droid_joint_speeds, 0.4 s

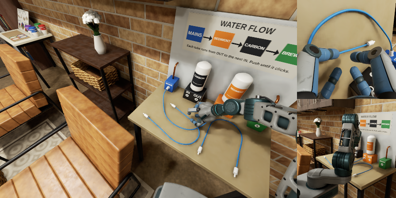R joints 51 -74 19 114 -24 17 17, 540 173 55, 26 53 -81, 89 20 41, 40, tips 0 -34 156, 24 0 156, 0 25 156, -29 0 156. Torso joints 503. Base. Camera 11 200 657, 62 32 -72, 46 -89 0

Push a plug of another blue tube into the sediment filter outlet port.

[-0.09, 0.09, 0.16, -0.16, -0.22, -0.16, -0.09, 0.74, 0.000, -0.018, 0.010, 0.044, 0.000, 0.018, 0.000, 0.045, 0.018, -0.038, 0.000, 0.019, 0.000, 0.000, 0.000, 0.000]
